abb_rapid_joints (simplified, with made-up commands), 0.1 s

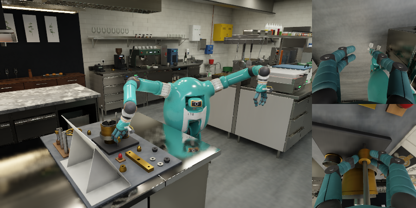R joints 108 84 -124 66 103 -90 44, 393 -632 92, -32 -29 -90, 65 -76 1, 24, tips 0 -20 145, 12 21 145, -12 21 146. L joints 128 99 -104 109 -65 96 -42, 364 385 218, -1 0 -100, 27 -96 0, 40, tips 0 29 145, 12 -28 146, -12 -28 146. Torso joints 486. Base. Camera 1537 -716 658, -92 26 -30, 27 96 0
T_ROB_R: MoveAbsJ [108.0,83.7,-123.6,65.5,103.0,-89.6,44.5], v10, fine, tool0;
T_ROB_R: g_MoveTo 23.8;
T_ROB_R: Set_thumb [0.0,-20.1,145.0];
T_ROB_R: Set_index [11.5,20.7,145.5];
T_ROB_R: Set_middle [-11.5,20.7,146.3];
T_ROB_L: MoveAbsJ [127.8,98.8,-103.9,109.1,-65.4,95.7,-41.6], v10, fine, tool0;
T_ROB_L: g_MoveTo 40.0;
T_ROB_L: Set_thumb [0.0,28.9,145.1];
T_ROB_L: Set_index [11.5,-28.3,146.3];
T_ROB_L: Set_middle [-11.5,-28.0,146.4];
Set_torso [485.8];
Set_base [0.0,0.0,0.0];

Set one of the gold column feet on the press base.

T_ROB_R: MoveAbsJ [105.0,83.4,-123.1,66.3,103.3,-86.8,45.7], v200, fine, tool0;
T_ROB_R: g_MoveTo 9.1;
T_ROB_R: Set_thumb [0.0,-7.1,140.5];
T_ROB_R: Set_index [11.5,8.4,141.6];
T_ROB_R: Set_middle [-11.5,9.0,142.4];
T_ROB_L: MoveAbsJ [127.7,98.9,-104.0,109.2,-65.4,95.6,-41.7], v10, fine, tool0;
T_ROB_L: g_MoveTo 40.2;
T_ROB_L: Set_thumb [0.0,29.0,145.1];
T_ROB_L: Set_index [11.5,-28.4,146.3];
T_ROB_L: Set_middle [-11.5,-28.1,146.4];
Set_base [-0.1,-0.1,0.0];
